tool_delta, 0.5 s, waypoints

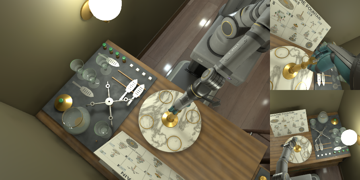R 185 813 209, 2 100 0, -89 2 -45, 24, tips 13 21 104, 20 57 105, 5 58 105. Base. Camera 1044, 0 94 34, 100 0 0

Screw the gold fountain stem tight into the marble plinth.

R498502499497500631485t501526491i498487496m500487495 B500500500
